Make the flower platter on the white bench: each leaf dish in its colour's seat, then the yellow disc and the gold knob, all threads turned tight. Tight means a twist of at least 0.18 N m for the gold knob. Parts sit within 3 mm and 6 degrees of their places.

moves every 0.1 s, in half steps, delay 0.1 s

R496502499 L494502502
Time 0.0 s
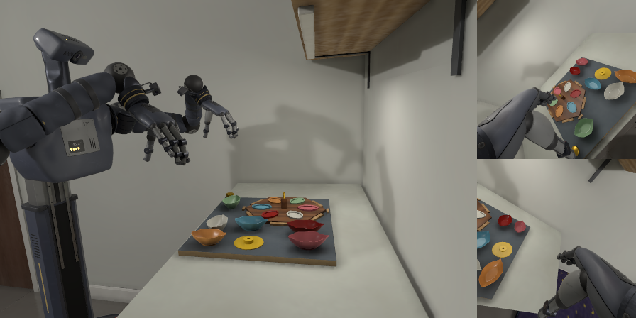C511 R451530432500600500589500455096t515488623i521606624m504606625r487607622l472604602e370513393 L475530538500600501411499545096t515512623i521394624m504394625r487393622l472396602e432522618

L496500501m500502500
Li498500500m500519499r500511501l500502501
Li496500500m500544485r500542494l502524507
Li495500500m501555462r502563467l506554496
Lm502541456r503550448l507561468
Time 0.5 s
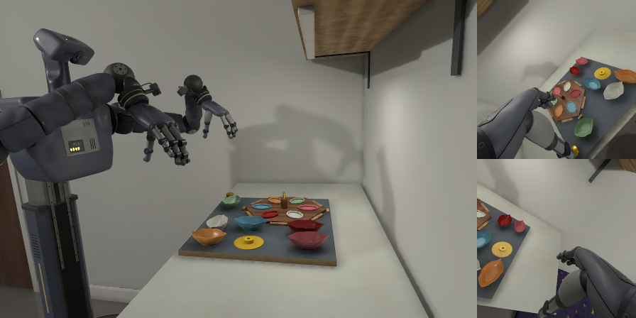C511 R451531432500600500589500455096t515488623i521606624m504606625r487607622l472604602e370513393 L475530538500600502411499545091t515512623i519394624m504417622r487410622l472403606e432523618

Li498500500m502517469r502523457l505538455
Lm501504488l501510466
Lm500501494l500499484
Lm500500496r500500498
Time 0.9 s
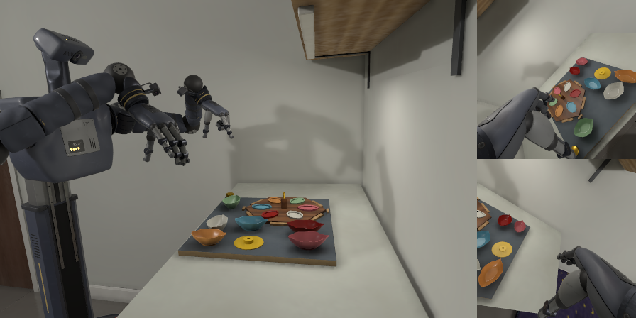C511 R451531432500600500589500455096t515488623i521606624m504606625r487607622l472604602e370513393 L475530538500600502411499545071t515512623i516395624m506456579r490461571l479462566e432523618

R496496501 L497496503r500499496l501500496
R496486501e508490506 L497486503e518498477
R496472501e508474506 L496472501m500500499r500500498e518482477
R496458501e508462506 L496458501r500500499e519472475
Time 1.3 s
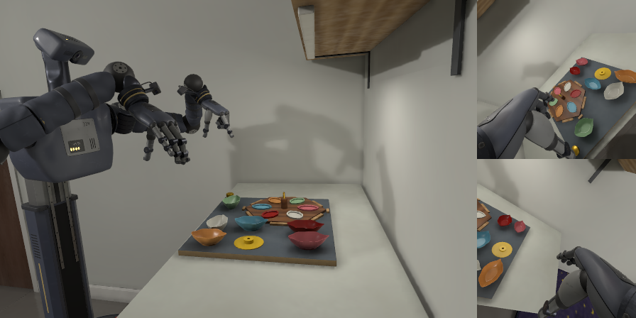C511 R451529432500600500589500455096t515488623i521606624m504606625r487607622l472604602e370512393 L475529538500600502411499545072t515512623i515394624m506456575r490460567l479461560e432522617

R494448502e511456507 L494448502e522468472
R494448502e511458507 L496450501e522468472
R496454501e511460507 L496454501e521470474
R498462501e509464508 L497462503e518472477
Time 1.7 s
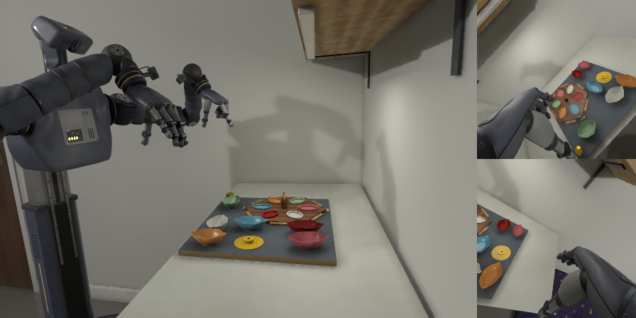C511 R451520432500600500589500455096t515488623i521606624m504606625r487607622l472604602e370502393 L475520538500600501411499545072t515512623i515394624m506456574r490460566l479461559e433512617

R496462501e509466508 L497462503e518474477
R496462501e509466508 L494462502e519474475
R496462501e508464506 L494460502e519472475
R496464501e508466506 L496464501e518472477
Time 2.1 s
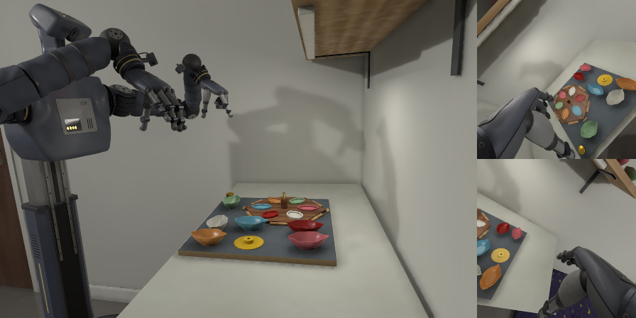C511 R451510432500600500589500455096t515488623i521606624m504606625r487607622l472604602e370493393 L475510538500600502411499545072t515512623i515394624m506456574r490460566l479461559e433504617

R496464499e509468508 L497464503e518474477
R496464501e509468508 L497466503e517476475
R496464501e508466506 L496464501e518474477
R494472502e508470506 L496470501e516474478
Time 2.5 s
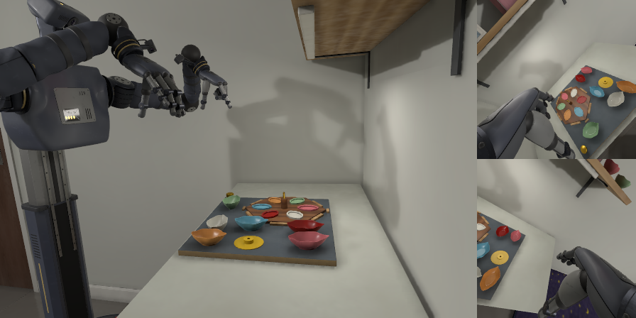C511 R451502431500600500589500455096t515488623i521606624m504606625r487607622l472604602e370485393 L475502538500600502411499545072t515512623i515394624m506456574r490460566l479461559e433496617

R494484500e508482506 L494482502e515486481
Le518504477
R496500501 L497502503
hold
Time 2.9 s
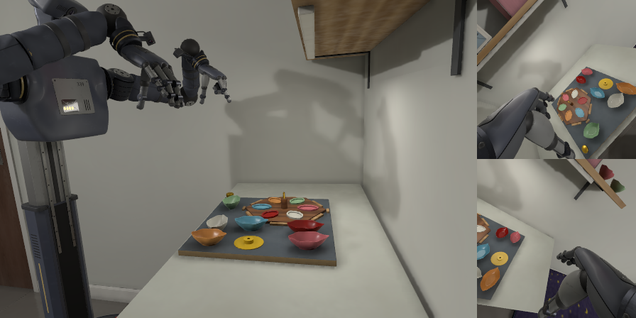C511 R450498432500600500589500455096t515488623i521606624m504606625r487607622l472604602e370480393 L475498538500600502411499546072t515512623i515394624m506456574r490460566l479461559e432490618

hold
hold
B503500496
B512500485
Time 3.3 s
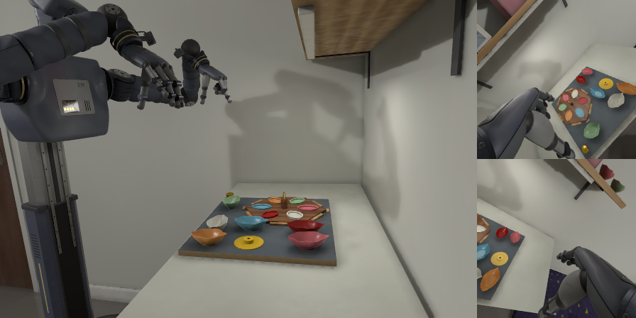C511 R451498432500600500589500455096t515488623i521606624m504606625r487607622l472604602e370480393 L475498538500600502411499545072t515512623i515394624m506456574r490460566l479461559e432490618

B524499468
R503506491 L505504490 B536498452
B545498440
R503514463 L504502461 B552497434
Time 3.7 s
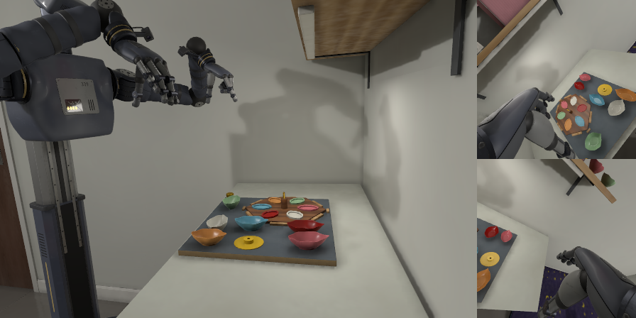C511 R450496422500600498585499447096t515488623i521606624m504606625r487607622l472604602e366481385 L483497526500600500415500553072t515512623i515394624m506456574r490460566l479461559e450491602

B554497430
B553497431
R483512466 L480498458 B547497438
R483500493501500497500 B539498449
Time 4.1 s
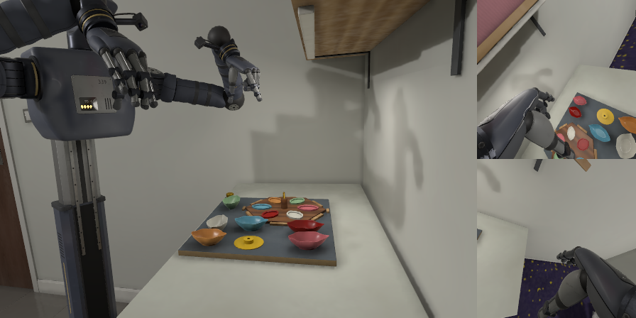C511 R448498385499600499573500431096t515488623i521606624m504606625r487607622l472604602e352483368 L502498481500600501427500568072t515512623i515394624m506456574r490460566l479461559e486493555

L488498514 B528499464
R507484548 B516499481
L517502570
R513478573 L513500580
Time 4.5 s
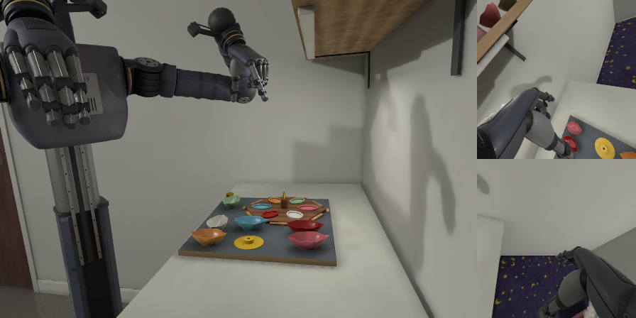C511 R439501357501600503564502423096t515488623i521606624m504606625r487607622l472604602e350481361 L503498445501600504436498577072t515512623i515394624m506456574r490460566l479461559e498491540

L497496562
hold
L473486494
hold
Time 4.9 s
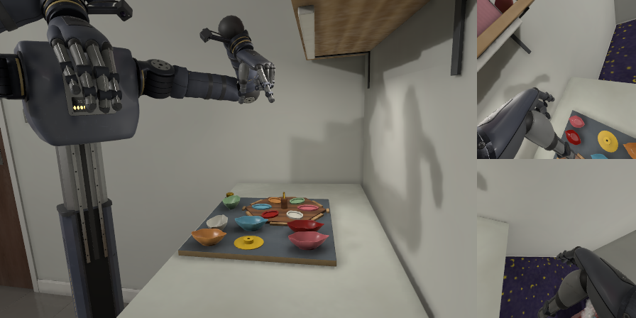C511 R445498369499600498565499424096t515488623i521606624m504606625r487607622l472604602e351480361 L508499457500600501436499577072t515512623i515394624m506456574r490460566l479461559e496489547

hold
L519516443
hold
hold
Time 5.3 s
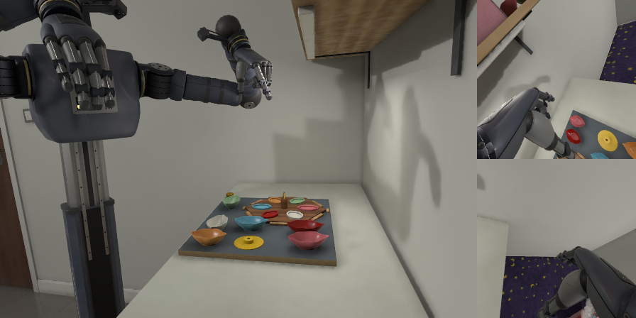C511 R442496369500600498564499423096t515488623i521606624m504606625r487607622l472604602e347482360 L507497459501600500435500576072t515512623i515394624m506456574r490460566l479461559e500493534

L480500496501504496500t500496501i500504501
R488494516 L501526510501508496500t500488502i500511502
L533568517501518497500i500508501
L552598525501526497500t500495500i500506500
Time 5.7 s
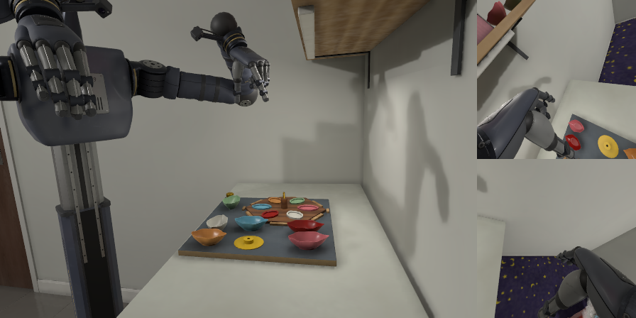C511 R438499361501600501564500423096t515488623i521606624m504606625r487607622l472604602e348482361 L504499450503600503438500578064t515507624i515400625m506456574r490460566l479461559e499493538

R518488543 L557616532501530496500t500498500i500504500
L549620522500532494500t500498499i500504500
L537622498501534491500t500497500i500505500
L533626479503536489500t500483501i500518501m500500498r500499498l500500499
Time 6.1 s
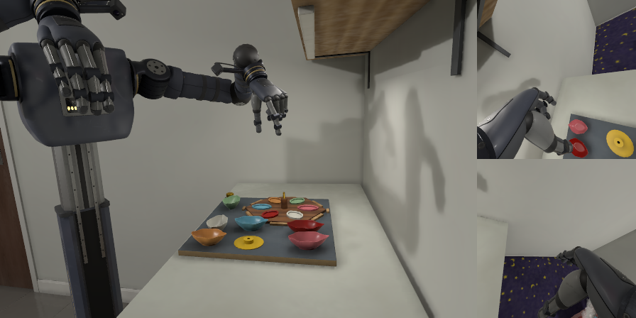C511 R443498366500600499564500423096t515488623i521606624m504606625r487607622l472604602e353480361 L515519452506600504453499588054t515501625i515407625m506456574r490460566l479461559e493492553

L533628464503538489500t500499500i499500500m500500501r500499500l500500501
L535628459503536491500m500500501l500500501
R488512470 L533626460503536491500m500500501r500500501
L531622467503534489500
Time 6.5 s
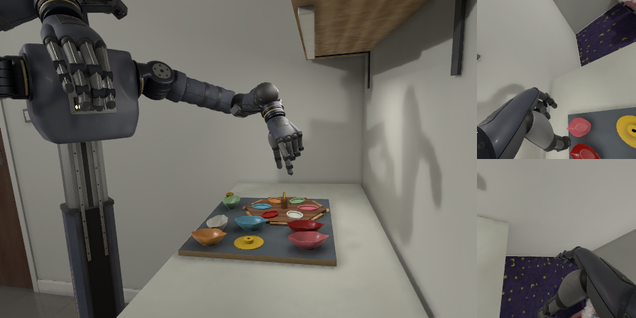C511 R442497369500600498564499423096t515488623i521606624m504606625r487607622l472604602e348482361 L525545453513599502478501598042t515493625i515415626m506457574r490459566l479461559e492503547

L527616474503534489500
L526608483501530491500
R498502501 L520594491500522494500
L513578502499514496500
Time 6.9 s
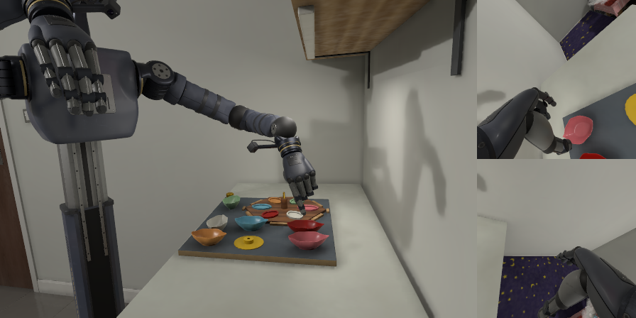C511 R441498364500600500564500423096t515488623i521606624m504606625r487607622l472604602e346483360 L534573447521598500505499600050t515498624i515409625m506456574r490460567l479461560e491514539

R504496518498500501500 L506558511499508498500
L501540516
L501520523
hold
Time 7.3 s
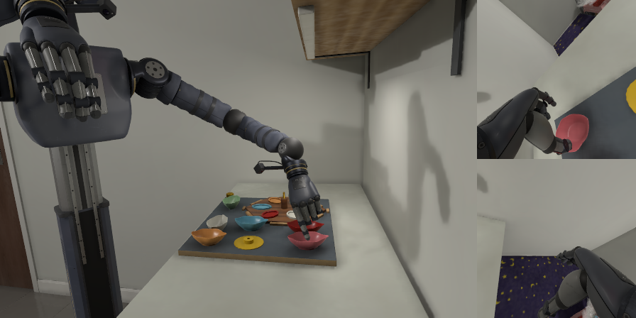C511 R440499361500600500564500423096t515488623i521606624m504606625r487607622l472604602e351481361 L536586444522598499512498599050t515498624i515409625m506456574r490460567l479461560e489519538

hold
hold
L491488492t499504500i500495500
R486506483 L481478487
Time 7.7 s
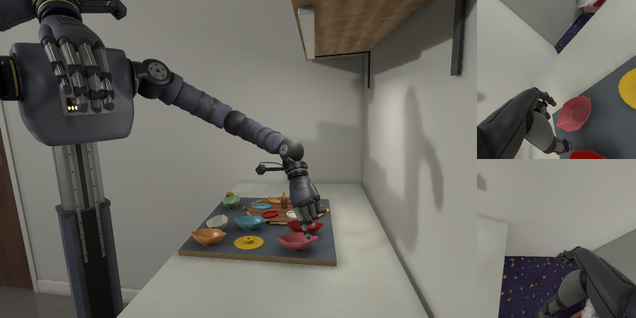C511 R442497368499600498564499423096t515488623i521606624m504606625r487607622l472604602e352480361 L537587448522598498512500599050t515498624i515409625m506456574r490460567l479461560e488519539

R486506483 L468484492500500500500t500503500
L458502499500502500500
R496504495 L466520505
L483530506501500502500
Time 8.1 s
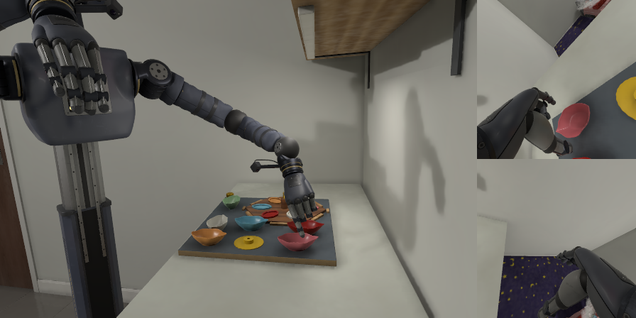C511 R441498365500600499564500423096t515488623i521606624m504606625r487607622l472604602e350481361 L532585447522598497513500599056t515502624i515404625m506456574r490460567l479461560e488518541

L496522508
hold
hold
hold
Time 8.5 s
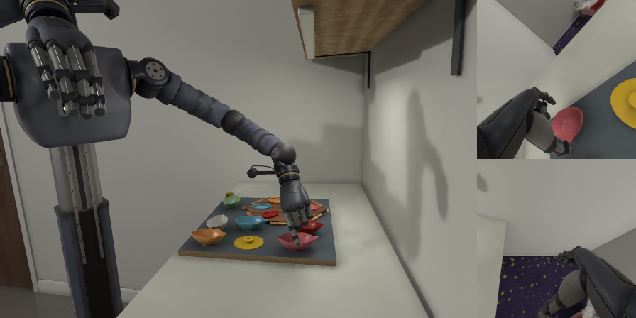C511 R441499363500600500564500423096t515488623i521606624m504606625r487607622l472604602e352480361 L530589446521598498513499599056t515502624i515404625m506456574r490460567l479461560e487519542

L497516509t500496500i501504500
L497532505499498498500t500495500
R491504492 L496538501t500495500i500505500
L496534501t500495500i500505500
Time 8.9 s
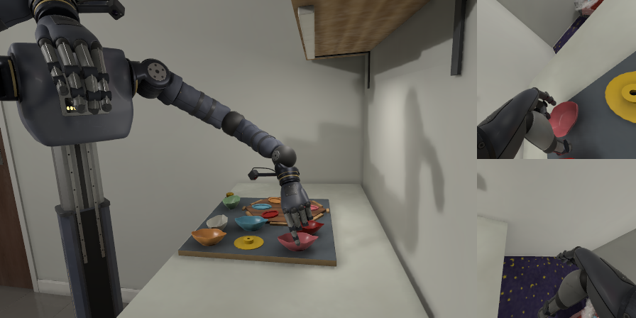C511 R442498366500600499564499423096t515488623i521606624m504606625r487607622l472604602e352480361 L531592449521598497512500599051t515499624i515408625m506456574r490460567l479461560e486520542

L494520502t500495500i500505500
R497500503 L496506506t500495500i500505500
Lt500496500i500505500
R499498511 Lt500496500i500505500
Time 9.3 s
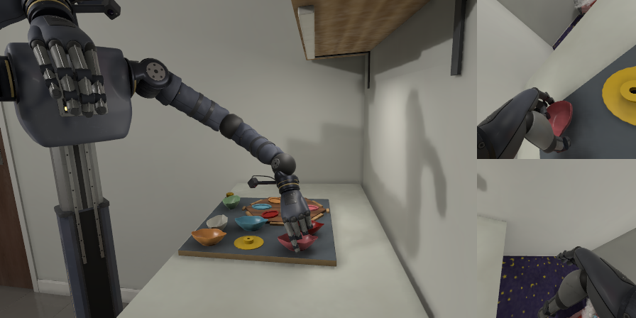C511 R441498364500600500564500423096t515488623i521606624m504606625r487607622l472604602e352480361 L531597448521598497512500599043t515493624i515413625m506456574r490460567l479461560e485522541

Lt500496500i500505500
L497500503500498500500t500496500i500505500
Lt500496500i500505500
Lt500497500i500505500
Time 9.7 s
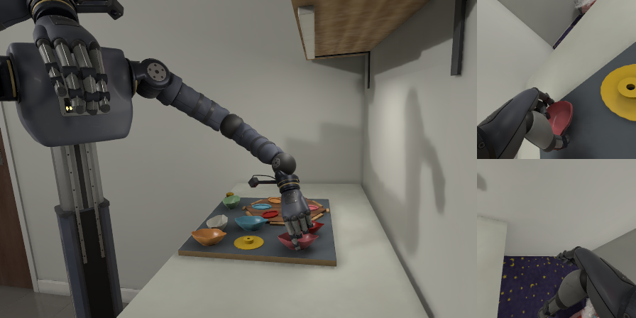C511 R442498366500600499564499423096t515488623i521606624m504606625r487607622l472604602e352480361 L531597450521598497512500599036t515489624i515419625m506456574r490460567l479461560e485522541

L496500501t500501500i500501500
Lt500496500i500504500m500500499r500500499l500500499
Lt501491499i501508499m500500497r500500497l501500497
L497498503t501488499i501511499
